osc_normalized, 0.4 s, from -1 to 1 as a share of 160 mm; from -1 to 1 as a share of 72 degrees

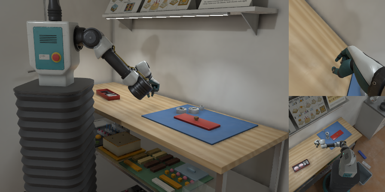R 412 -446 70, 1 0 -100, 84 -54 1, 11, tips 15 28 123, 15 65 125, 6 43 74, -10 40 66, -21 39 59. Base. Camera -1308 -559 500, 97 9 -25, 9 -100 1

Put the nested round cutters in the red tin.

[-0.302, -0.599, -0.001, 0.003, 0.002, -0.517, 0.76, -0.005, -0.032, 0.013, -0.002, 0.038, 0.011, 0.000, 0.000, 0.011, 0.000, 0.000, 0.013, 0.000, -0.001, 0.010, 0.000, 0.000, 0.000]
